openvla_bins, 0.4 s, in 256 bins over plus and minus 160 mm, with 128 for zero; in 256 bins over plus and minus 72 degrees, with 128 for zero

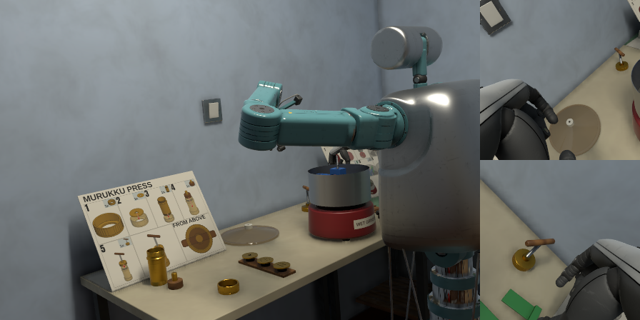R 407 48 1985, 10 99 13, -70 -2 71, 30, tips 15 16 125, 15 77 126, 6 44 74. L 112 -25 1529, 33 91 25, 44 8 -89, 25, tips 16 -19 106, 16 -75 108, 6 -43 74. Base. Camera 528, -10 -99 -14

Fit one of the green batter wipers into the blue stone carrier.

140 168 178 128 127 128 80 128 128 128 128 128 128 128 128 128 128 128 128 128 128 128 66 128 128 128 128 128 128 128 128 128 128 128 128
